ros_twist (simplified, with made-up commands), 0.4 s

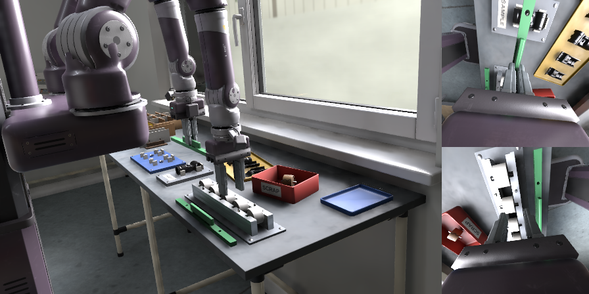R 334 -94 88, 0 0 -100, -100 -1 0, 36. L 368 203 146, 0 0 -100, 100 1 0, 7. Base. Camera -75 -867 434, 44 86 -27, 87 -47 -10

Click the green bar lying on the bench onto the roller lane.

right_twist: {linear: {x: -0.147, y: 0.114, z: -0.024}, angular: {x: 0.00, y: -0.01, z: 0.00}}
right_gripper: {position: 0.036}
left_twist: {linear: {x: -0.001, y: 0.000, z: 0.000}, angular: {x: 0.00, y: 0.00, z: 0.00}}
left_gripper: {position: 0.000}
cmd_vel: {linear: {x: 0.000, y: 0.000}, angular: {z: 0.000}}
